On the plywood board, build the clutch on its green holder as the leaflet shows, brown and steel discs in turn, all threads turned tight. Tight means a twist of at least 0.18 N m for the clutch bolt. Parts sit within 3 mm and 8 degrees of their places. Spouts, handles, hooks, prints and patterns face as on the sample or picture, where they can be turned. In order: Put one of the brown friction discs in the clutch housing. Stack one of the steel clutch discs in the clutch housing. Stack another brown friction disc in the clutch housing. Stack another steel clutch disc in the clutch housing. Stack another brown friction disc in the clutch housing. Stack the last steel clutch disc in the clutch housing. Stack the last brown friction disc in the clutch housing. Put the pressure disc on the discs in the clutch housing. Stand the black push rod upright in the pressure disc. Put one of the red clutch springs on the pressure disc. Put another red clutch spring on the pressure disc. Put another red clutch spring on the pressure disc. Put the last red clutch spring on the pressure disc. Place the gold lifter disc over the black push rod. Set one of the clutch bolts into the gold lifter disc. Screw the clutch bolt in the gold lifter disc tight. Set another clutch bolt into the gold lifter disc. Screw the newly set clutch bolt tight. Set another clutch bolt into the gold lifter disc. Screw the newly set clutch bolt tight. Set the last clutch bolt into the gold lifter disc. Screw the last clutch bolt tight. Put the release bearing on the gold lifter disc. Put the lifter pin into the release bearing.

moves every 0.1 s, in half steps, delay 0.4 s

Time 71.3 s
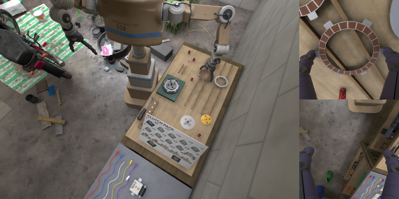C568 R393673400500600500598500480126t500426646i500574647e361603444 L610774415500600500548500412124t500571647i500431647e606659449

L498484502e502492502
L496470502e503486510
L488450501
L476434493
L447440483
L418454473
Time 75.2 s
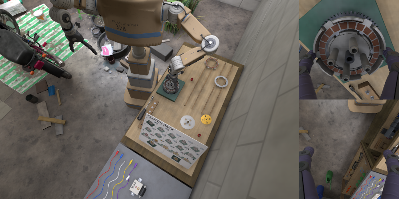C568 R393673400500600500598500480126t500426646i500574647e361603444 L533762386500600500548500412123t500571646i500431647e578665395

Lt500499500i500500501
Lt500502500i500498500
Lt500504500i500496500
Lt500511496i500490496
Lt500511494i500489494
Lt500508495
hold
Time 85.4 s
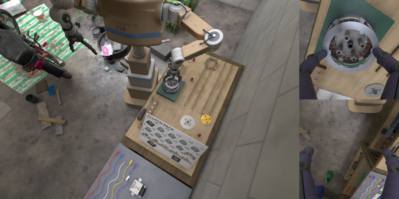C568 R393673400500600500598500480126t500426646i500574647e361603444 L532748387500600500600500498085t500552646i500451646e579656396

L498518502
L498510502
L498506502
L498506502
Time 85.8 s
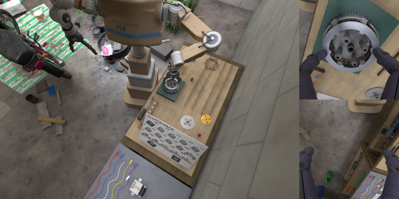C568 R393673399500600500598500480126t500426646i500574647e361603444 L532754386500600500600500498085t500552646i500451646e578659395

L498506502
L500506502
L500506502
L500506502
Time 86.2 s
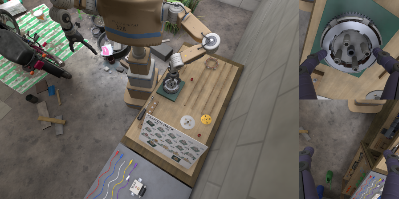C568 R393673400500600500598500480126t500426646i500574647e361603444 L532757386500600500600500498085t500552646i500451646e578661395

L498506504
L498504504
hold
L500498502
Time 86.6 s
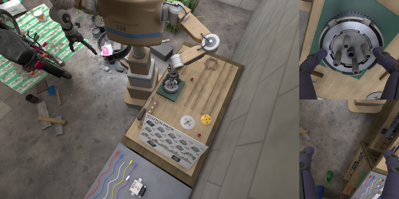C568 R393673400500600500598500480126t500426646i500574647e361603444 L532759386500600500600500498085t500552646i500451646e577662395

hold
hold
hold
hold
Lt500486500i500521499
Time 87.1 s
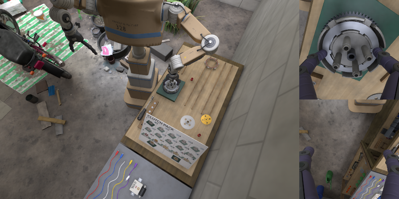C568 R393673400500600500598500480126t500426646i500574647e361603444 L532760386500600500600500498085t500552646i500451646e577663395

Lt500492500i500512500
Lt500501501i500499501
Lt500505500i500493500
Lt500506500i500491500
Li500491499
Lt500504499
Li500499500
Li500501500
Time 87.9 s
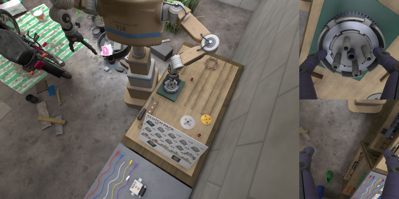C568 R393673400500600500598500480126t500426646i500574647e361603444 L532760386500600500600500498087t500554647i500450647e577663395

hold
Lt500501500
Lt500499500
hold
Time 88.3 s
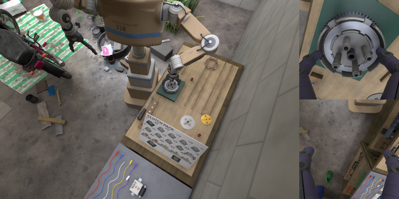C568 R393673400500600500598500480126t500426646i500574647e361603444 L532760386500600500600500498101t500559646i500441646e577663395

L500494502t500509500i500491500
L498482502t500523496i500480498
L500462502
L502438504t500510498
L517430511t500501501
L547446525500502498500t500498502i500499500
L578472538t500498501
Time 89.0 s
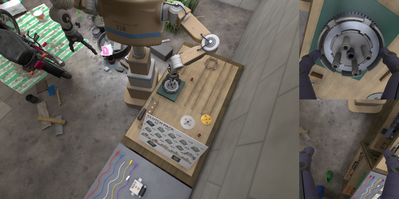C568 R393673400500600500598500480126t500426646i500574647e361603444 L532759386500600500600500498118t500569645i500434646e577662395

L597492545502504500500
L599504549502504500500
L597512551500506500500
L595514553500506498500
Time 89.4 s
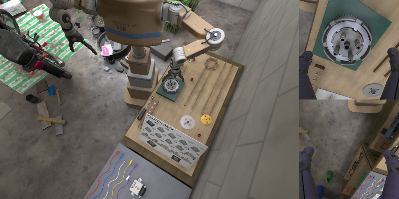C568 R393673399500600500598500480126t500426646i500574647e361603444 L536747388500600499600500497126t500579644i500423644e583656399

L593516555500506498500
L591516553
L589518555500506500500e516506611
L591518557500506498500e510500606
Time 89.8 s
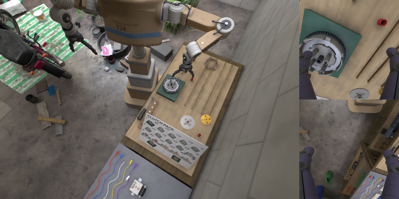C568 R393673400500600500598500480126t500426646i500574647e361603444 L557748397499600500600501494126t500578644i500423645e599657421

L589518559500506498500e502498598
L590518561500506498500
L588518563500506498500
L588518565500506498500
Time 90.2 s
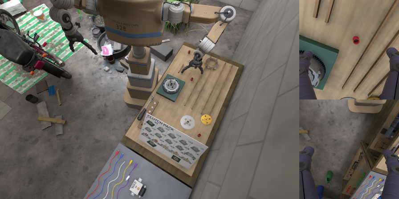C568 R393673400500600500598500480126t500426646i500574647e361603444 L574751407499600500600500491126t500578644i500423645e606659446

L586518565500506498500
L584516565498506498500e487498547
L582516568498506498500e488502541
L580518568
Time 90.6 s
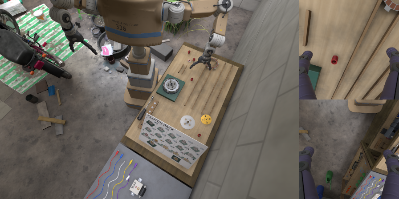C568 R393673400500600500598500480126t500426646i500574647e361603443 L593756419499600500599501487126t500578644i500423645e605658465

L572516564500504500500
L559514553
L542514536500502498500
L523512521
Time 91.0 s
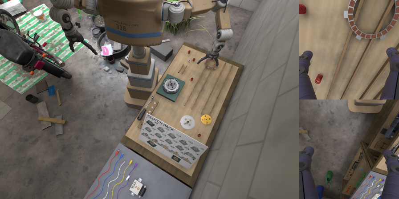C568 R393673400500600500598500480126t500426646i500574647e361603443 L612760432500600500599500483126t500578644i500423645e603657475

L509506510
hold
hold
L496510502
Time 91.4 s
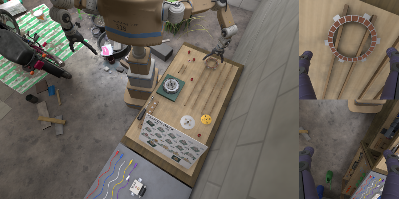C568 R393673400500600500598500480126t500426646i500574647e361603443 L627765444499600500598501480126t500578644i500423645e602657477

L496524502
L496528502
L498524502
L498518502
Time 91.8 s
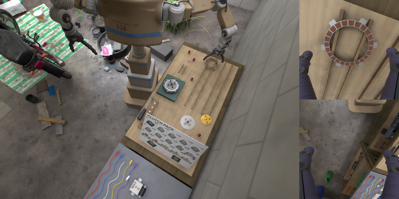C568 R393673400500600500598500480126t500426646i500574647e361603443 L628766445500600500598500480126t500578644i500423645e603658476

L498512502
L498506502
hold
hold
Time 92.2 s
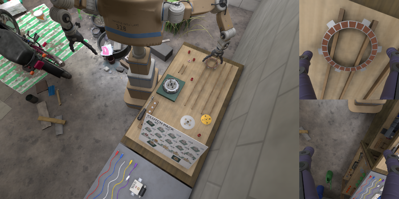C568 R393673400500600500598500480126t500426646i500574647e361603443 L628772445500600500598500480126t500578644i500423645e603661474

hold
Lt500494502i500504502
hold
Li500504502
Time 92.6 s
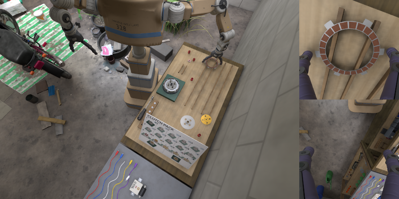C568 R393673400500600500598500480126t500426646i500574647e361603443 L628774445500600500598500480126t500578644i500423645e603662473

Lt500495501i500504501
Lt500495500i500506500
hold
Lt500499501i500504502
Lt500495503i500509504
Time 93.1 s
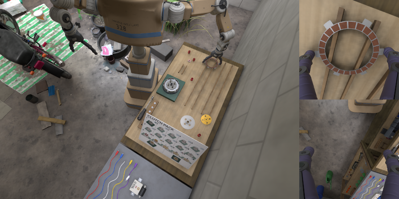C568 R393673400500600500598500480126t500426646i500574647e361603443 L628774445500600500598500480126t500572646i500426647e603662473

Lt500492503i500513505
hold
Lt500491502i500512503
hold
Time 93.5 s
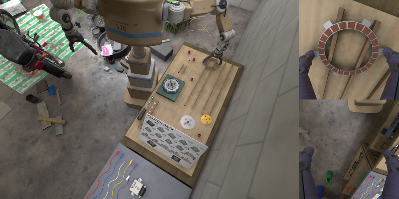C568 R393673400500600500598500480126t500426646i500574647e361603443 L628774445500600500598500480126t500570646i500428646e603662473

hold
L498484502i500513503
L496468502e499488512
L488444495e497476520
L473432481
L448442461500498500500
L425460440500496500500
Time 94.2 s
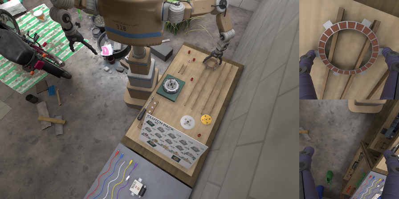C568 R393673400500600500598500480126t500426646i500574647e361603443 L628774445500600500598500480124t500569647i500429647e603662474

L414474431500496500500
L410476429500496502500
L410478433500494502500e514510455
L406476433500494502500e515512443
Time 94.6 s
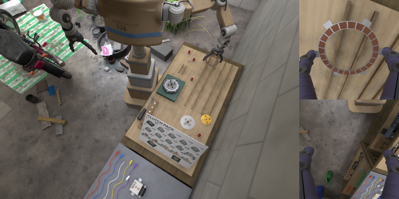C568 R393673400500600500598500480126t500426646i500574647e361603443 L622762441500600499598500481123t500570646i500430647e602656478

L404476435500494502500e514512431
L406478439500494502500
L404476439500494500500
L405476443500494500500
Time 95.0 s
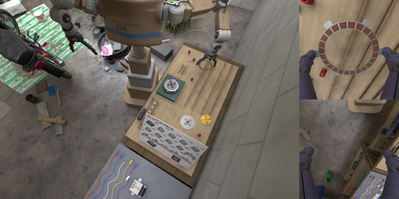C568 R393673399500600500598500480126t500426646i500574647e361603443 L607758428500600500599500483123t500570646i500430647e604656471

L403478443500492502500
L403478447500492502500
L401480447500494502500
L399482450500494502500
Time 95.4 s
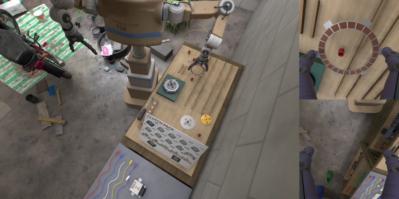C568 R393673400500600500598500480126t500426646i500574647e361603443 L584753413501600500599499488123t500570646i500430647e606658454

L397488450500494500500
L397494452500494500500e429494378
L401500457e426486394
L412504463498496502500e423488412
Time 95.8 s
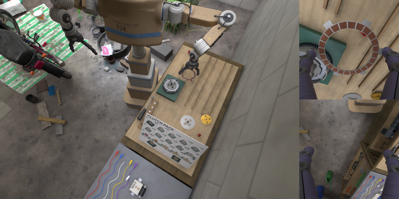C568 R393673399500600500598500480126t500426646i500574647e361603444 L567749402500600500600500492123t500570646i500430647e603658430

L432508474
L455508484
L480504495
L494500500500500500500
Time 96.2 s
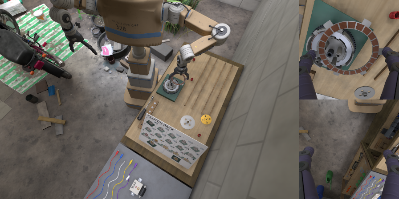C568 R393673399500600500598500480126t500426646i500574647e361603444 L543748391501600500600499496123t500570646i500430647e589657405

hold
hold
hold
hold
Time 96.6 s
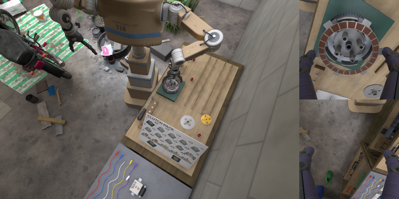C568 R393673400500600500598500480126t500426646i500574647e361603444 L533750386500600500600500498123t500570646i500430647e580657396

L498512502
L498526500
L500532500
L500528502
L498520502
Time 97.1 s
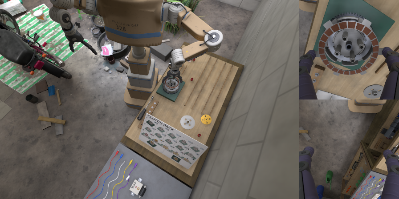C568 R393673400500600500598500480126t500426646i500574647e361603444 L533750386500600500600500498123t500570646i500430647e579657396

L498510502
L500506502
L500506504
L500506504
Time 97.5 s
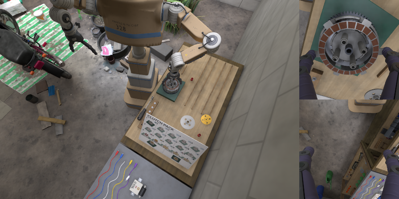C568 R393673399500600500598500480126t500426646i500574647e361603444 L533756386500600500600500498123t500570646i500430647e578661395

L498506502
L498504502
L498504502
L500506502
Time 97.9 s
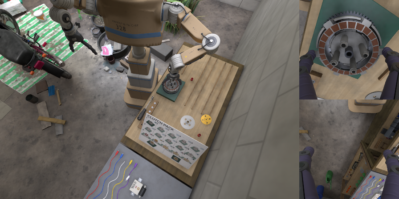C568 R393673400500600500598500480126t500426646i500574647e361603444 L533759386500600500600500498123t500570646i500430647e578662395

L500506502
hold
hold
hold
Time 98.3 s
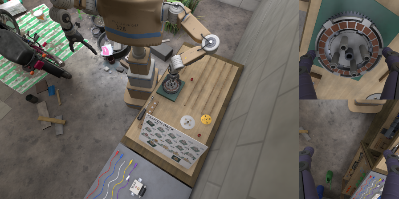C568 R393673400500600500598500480126t500426646i500574647e361603444 L533761386500600500600500498123t500570646i500430647e578663395

Lt500496501i500506502
Lt500499500i500500501
Lt500502500i500498500
Lt500504500i500496499
Lt500512496i500490495
Lt500512494i500489494
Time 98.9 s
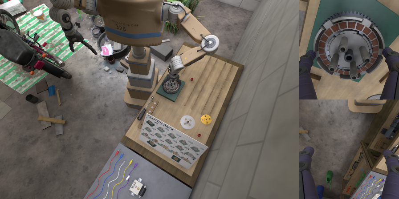C568 R393673400500600500598500480126t500426646i500574647e361603444 L533762386500600500600500498124t500570646i500429647e578664395

Li500492495
hold
Li500499499
hold
